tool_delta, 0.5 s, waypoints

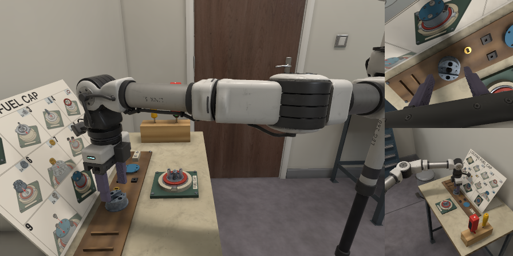R -184 327 453, 1 100 -1, 25 1 97, 60. Camera 385, 0 37 93, 100 1 0

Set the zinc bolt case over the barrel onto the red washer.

R502500528
